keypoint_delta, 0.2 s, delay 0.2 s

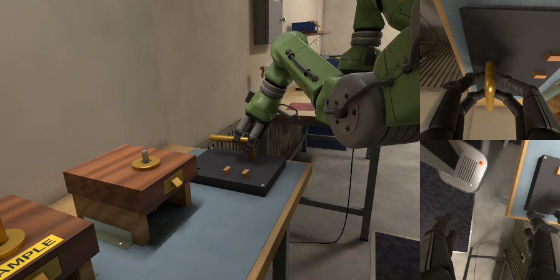R 325 168 646, -11 99 -6, -95 -8 30, 126, tips 18 -74 147, 18 74 147, -18 74 147, -18 -74 147. L 80 249 714, -39 89 23, -48 1 -88, 11, tips 18 13 145, 18 -14 146, -18 -13 145, -18 14 145. Base. Camera 1157, -2 31 95, 100 6 0

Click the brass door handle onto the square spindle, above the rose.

R500500500500500500500500500 L500483500505499510494499490t500463475i500550459m500549460r500453463 B500500500
